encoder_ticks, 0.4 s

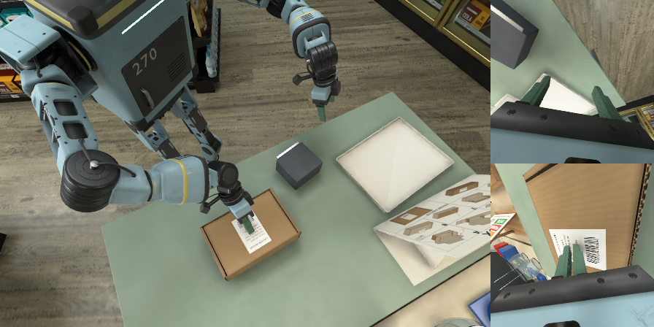R joints 98 30 -126 93 -135 60 21, 555 -240 876, 53 -23 -82, -75 33 -58, 5. L joints 72 36 -67 85 -124 84 51, 563 241 938, 26 4 -97, -13 99 1, 80. Torso joints 511. Base. Camera 714 -398 1703, -31 36 -88, 83 56 -7
3161,2392,616,3101,508,2727,2292,5,2864,2456,1283,3011,635,3007,2629,80,511,0,0,2048

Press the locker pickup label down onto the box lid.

3172,2401,621,3146,505,2755,2308,8,2865,2457,1283,3013,635,3007,2630,80,511,0,0,2048
